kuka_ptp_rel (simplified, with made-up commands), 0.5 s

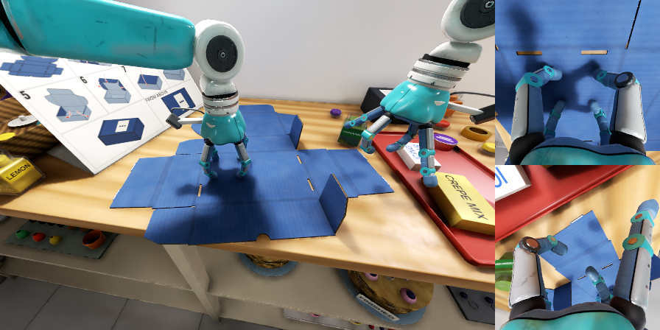R joints 87 59 -110 100 102 -49 -56, 441 -258 61, -4 14 -99, -28 95 14, 40, tips 0 -27 111, 93 0 111, 0 27 111, -94 0 111. L joints 69 20 -78 75 73 -79 -63, 457 44 15, -1 0 -100, 67 75 -1, 63, tips 0 38 123, 38 0 123, 0 -38 123, -38 0 123. Torso joints 532. Base. Head 0 41. Camera 158 0 274, 75 0 -66, 0 -100 0

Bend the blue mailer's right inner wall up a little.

R: PTP_REL {A1 -5.96, A2 -2.74, A3 -0.27, A4 -5.09, A5 -2.22, A6 3.47, A7 -2.25}
R: GRIP(40.5)
L: PTP_REL {A1 0.00, A2 -0.09, A3 -0.02, A4 -0.09, A5 -0.02, A6 0.00, A7 0.01}
L: GRIP(61.2)
L: SET_middle({middle_x 0.0, middle_y 1.2, middle_z -0.1})
